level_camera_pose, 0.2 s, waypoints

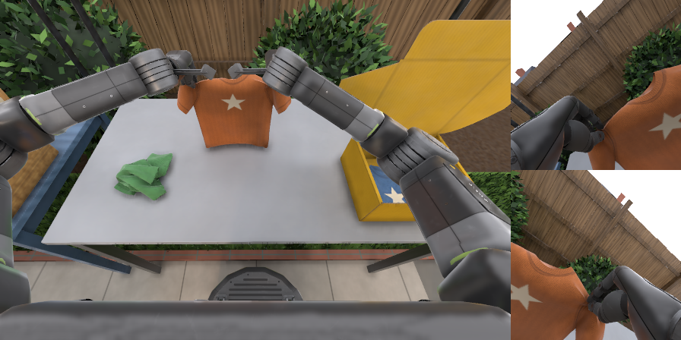R 47 351 567, 1 90 44, 2 -44 90, 0, tips 14 39 124, 22 48 125, 4 50 126, -12 47 122, -28 49 109. L -190 353 566, -1 90 43, 3 44 -90, 0, tips 16 -39 125, 22 -54 126, 2 -48 125, -12 -47 122, -28 -49 109. Base. Head 0 54. Camera 631, 0 82 57, 100 0 0
R512588392501590544502456590000t500500500i500500500m500500500r500500500l500500500 L452588392499590543503544410000t500500500i500500500m500500500r500500500l500500500 B500500500 E500500

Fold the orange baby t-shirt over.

R512593387500590544501456590000t505532484i497483491m500490494 L452593387499590544502544410000t504467483i497520491m503509495r500499500 E500499
